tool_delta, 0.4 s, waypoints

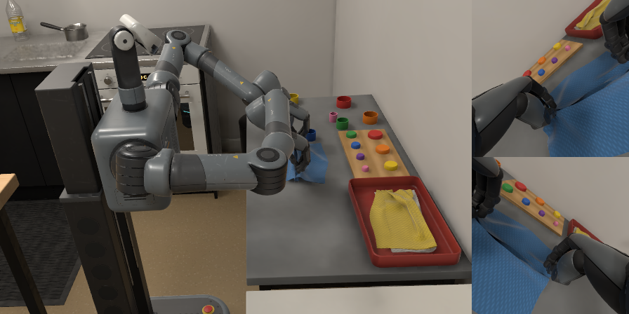R 139 779 1241, 0 100 0, 99 0 -13, 0, tips 16 49 119, 24 55 125, 6 52 123, -13 55 122. L 163 777 1421, 0 100 0, -99 0 13, 0, tips 18 -45 120, 25 -59 124, 6 -52 126, -13 -52 122. Base. Camera 829, -3 51 86, 100 7 0

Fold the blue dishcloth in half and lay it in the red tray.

R499500504500500500548t499465504i502524501m500526502r498521499 L500500506500500500547t498531503i502480501m500474499r498476500 B500500500
